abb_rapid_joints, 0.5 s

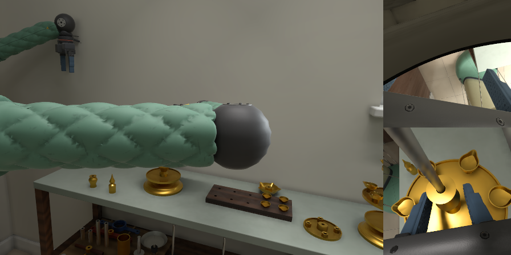R joints 94 42 -98 99 -44 68 -77, 733 -58 178, -37 61 -70, 85 52 0, 46. L joints 125 80 -95 115 -71 114 -142, 562 521 431, 0 0 -100, 0 -100 0, 110. Torso joints 609. Base. Camera 150 -852 500, 65 72 -24, 75 -66 6
T_ROB_R: MoveAbsJ [94.0,42.3,-98.5,98.9,-44.2,67.8,-76.5], vmax, fine, tool0;
T_ROB_R: g_MoveTo 45.6;
T_ROB_L: MoveAbsJ [125.5,80.4,-95.2,114.9,-71.4,114.0,-141.8], vmax, fine, tool0;
T_ROB_L: g_MoveTo 110.0;
Set_torso [609.1];
Set_base [0.0,0.0,0.0];

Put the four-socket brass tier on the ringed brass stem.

T_ROB_R: MoveAbsJ [95.2,44.4,-96.6,96.2,-42.8,72.3,-77.7], vmax, fine, tool0;
T_ROB_R: g_MoveTo 42.6;
